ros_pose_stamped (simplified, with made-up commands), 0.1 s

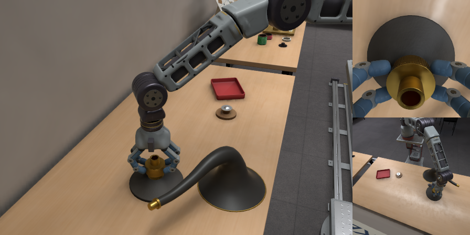R 797 470 55, 0 -1 -100, -95 -32 0, 47, tips 19 -32 133, 18 31 132, -18 31 132, -18 -32 132. Camera 478 1095 677, 31 -78 -54, -93 -36 -2
pose: {position: {x: 0.7972, y: 0.4704, z: 0.0548}, orientation: {x: 0.812, y: -0.584, z: 0.003, w: 0.003}}
gripper: {position: 0.0471}
thumb: {thumb_x: 0.0193, thumb_y: -0.0320, thumb_z: 0.1331}
index: {index_x: 0.0184, index_y: 0.0311, index_z: 0.1322}
middle: {middle_x: -0.0184, middle_y: 0.0309, middle_z: 0.1323}
ring: {ring_x: -0.0184, ring_y: -0.0317, ring_z: 0.1321}

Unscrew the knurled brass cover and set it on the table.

pose: {position: {x: 0.7975, y: 0.4706, z: 0.0547}, orientation: {x: 0.688, y: -0.725, z: 0.002, w: 0.003}}
gripper: {position: 0.0562}
thumb: {thumb_x: 0.0183, thumb_y: -0.0347, thumb_z: 0.1339}
index: {index_x: 0.0184, index_y: 0.0370, index_z: 0.1351}
middle: {middle_x: -0.0184, middle_y: 0.0365, middle_z: 0.1347}
ring: {ring_x: -0.0184, ring_y: -0.0368, ring_z: 0.1349}
